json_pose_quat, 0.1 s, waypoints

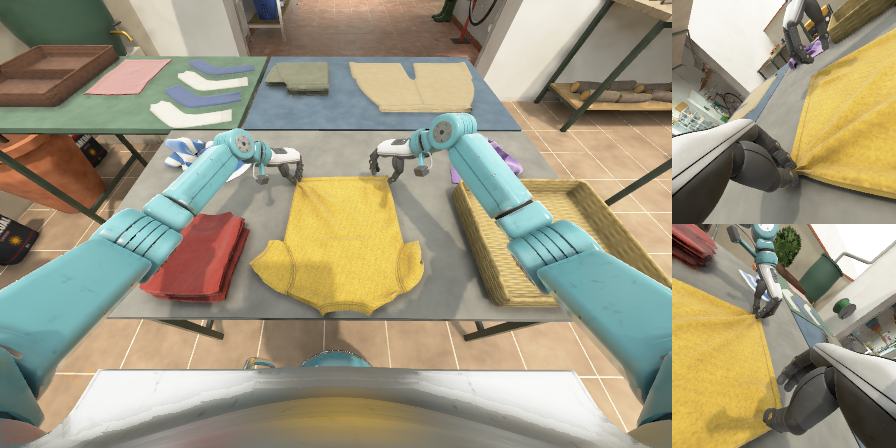R 624 -134 875, 6 6 -100, 66 74 9, 37, tips 15 21 124, 21 72 125, 4 73 125. L 659 127 825, 9 -10 -99, -67 73 -14, 0, tips 15 -39 125, 21 -53 126, 5 -52 126. Base. Head 0 56. Camera 147 0 1331, 56 0 -83, 0 -100 0
{"right": {"position": [0.624, -0.134, 0.875], "rotation": [0.020, 0.356, 0.934, 0.038], "gripper": 0.037, "thumb": [0.015, 0.021, 0.124], "index": [0.021, 0.072, 0.125], "middle": [0.004, 0.073, 0.125]}, "left": {"position": [0.659, 0.127, 0.825], "rotation": [0.023, -0.363, 0.929, -0.065], "gripper": 0.000, "thumb": [0.015, -0.039, 0.125], "index": [0.021, -0.053, 0.126], "middle": [0.005, -0.052, 0.126]}, "base": [0.000, 0.000, 0.000], "head": [0.001, 0.979]}

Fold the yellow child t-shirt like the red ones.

{"right": {"position": [0.563, -0.081, 0.888], "rotation": [0.011, 0.353, 0.935, 0.021], "gripper": 0.036}, "left": {"position": [0.658, 0.127, 0.824], "thumb": [0.021, -0.080, 0.103], "index": [0.019, -0.026, 0.111], "middle": [0.005, -0.038, 0.118]}, "head": [0.015, 0.961]}
